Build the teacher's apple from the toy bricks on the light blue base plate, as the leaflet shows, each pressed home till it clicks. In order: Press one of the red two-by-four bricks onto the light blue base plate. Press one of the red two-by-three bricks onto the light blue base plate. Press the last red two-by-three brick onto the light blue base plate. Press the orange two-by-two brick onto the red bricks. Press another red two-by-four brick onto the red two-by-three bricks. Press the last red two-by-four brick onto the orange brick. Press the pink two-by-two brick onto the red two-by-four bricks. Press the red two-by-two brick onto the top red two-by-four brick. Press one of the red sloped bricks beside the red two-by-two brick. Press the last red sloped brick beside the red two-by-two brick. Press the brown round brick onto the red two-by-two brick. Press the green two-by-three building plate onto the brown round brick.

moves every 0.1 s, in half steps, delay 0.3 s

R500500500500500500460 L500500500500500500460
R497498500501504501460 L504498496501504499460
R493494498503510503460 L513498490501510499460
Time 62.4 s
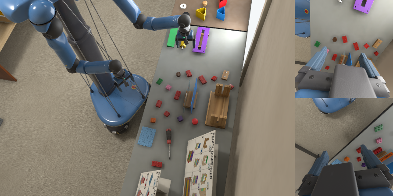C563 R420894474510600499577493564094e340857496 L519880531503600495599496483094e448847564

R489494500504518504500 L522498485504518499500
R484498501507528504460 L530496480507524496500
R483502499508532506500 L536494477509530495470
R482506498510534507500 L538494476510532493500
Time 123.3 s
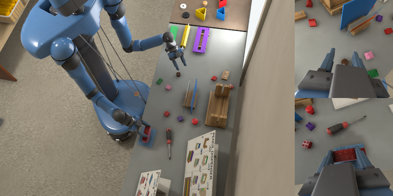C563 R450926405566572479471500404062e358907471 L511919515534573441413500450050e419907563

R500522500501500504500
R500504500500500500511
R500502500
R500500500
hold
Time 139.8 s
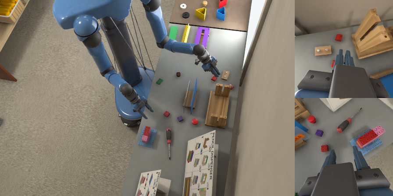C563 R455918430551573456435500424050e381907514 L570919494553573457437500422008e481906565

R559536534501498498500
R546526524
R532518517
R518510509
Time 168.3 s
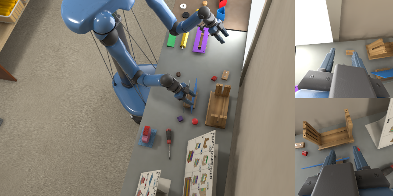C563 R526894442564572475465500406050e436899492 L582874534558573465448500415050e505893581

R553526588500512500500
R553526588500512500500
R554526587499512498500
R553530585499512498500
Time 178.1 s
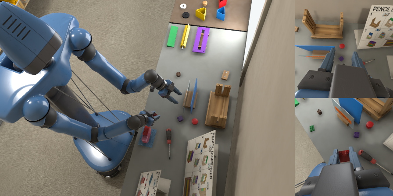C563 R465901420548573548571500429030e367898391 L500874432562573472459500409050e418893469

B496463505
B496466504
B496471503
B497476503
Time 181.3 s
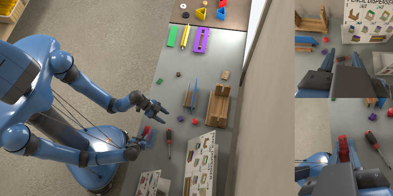C563 R444914394520570569596500471030e356896356 L482874404563573474462500407050e398893438

hold
hold
R499498503
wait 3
R500510504
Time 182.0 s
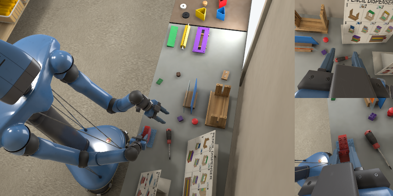C563 R444914395520570568596500471030e355896356 L482874404563573474462500407050e398893438

R502518508
R501520511
R501516511
R501512506
R501510502
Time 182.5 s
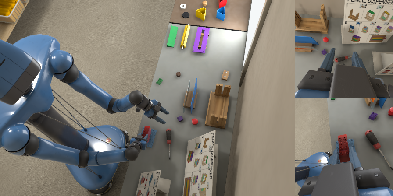C563 R444916395520570568596500471030e355896356 L482874404563573474462500407050e398893438

R500510500
R500512500
R500518500
R500526500498500501500
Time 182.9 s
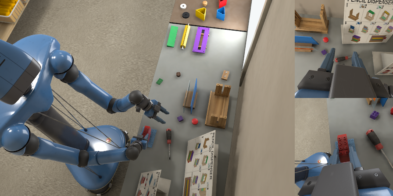C563 R445920397520570568596500471030e355896357 L482874404563573474462500407050e398893438

R500530500
R500538500496500502500
R500540500496500505500
hold
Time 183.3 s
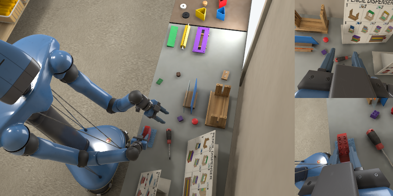C563 R445921397521569569596500471030e355896357 L481874404563573474462500407050e398893438

hold
R500520500496500502500
R500504500498500501511
R501500502500500500500
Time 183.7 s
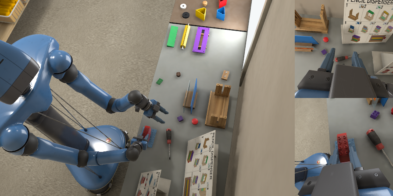C563 R445921397521569569596500472030e355896357 L481874404563573474462500407050e398893438

hold
hold
hold
hold
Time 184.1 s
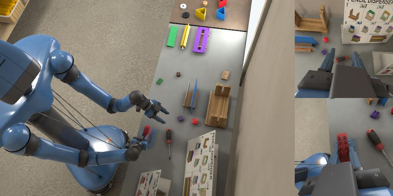C563 R445921397521569570596500471030e354897357 L482874404563573474462500407050e398893438

R500498500 L502502504
R499482498 L503510519500498500500
R497466495500502500500 L505520538500496500500
R488462477498512501500 L510532565500494500500
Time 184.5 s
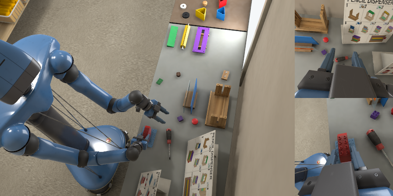C563 R445921397521569569596500472041e354897357 L482874404563573474462500407050e398893438

R475470454498522501500 L515542585500490500500
R467484438498528501500 L517546593500490500500
R463494431498532501500 L517548593500490500500
R462500430498532501500 L518550595500488500500
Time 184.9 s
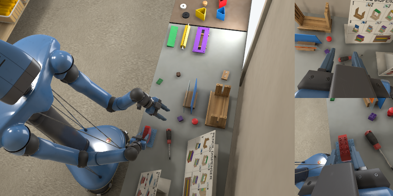C563 R444916395523569568595500468041e353897356 L483879413563573476465500406050e395895443

R462504430496532502500 L517550598500488500500
R464504429496534502500 L517550598502490499500
R464504429498534501500 L519550597502490499500
R461506428499532503500 L519550597500488500500
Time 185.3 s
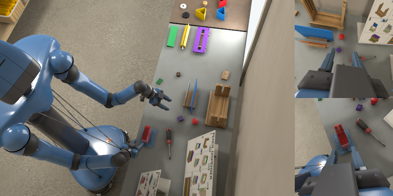C563 R436914380538570560585500447041e340902354 L487889433565573481472499404050e390899452

R462508430497532504500 L516550596500488500500
R467510438497528504500 L516548596500488500500
R472514449498524501500 L518548595500490500500
R482518462498518501500 L519550597502490499500
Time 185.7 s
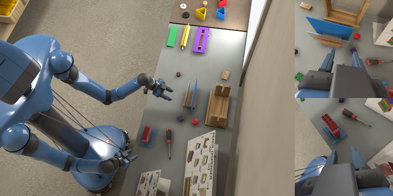C563 R427914364551572547568500427041e327906353 L491900455567573486480500402050e385901459

R487518475498510501500 L517548598502488499500
R493512488500506500500 L517548598501488502500
L518548595501488502500
L518550595500488500500
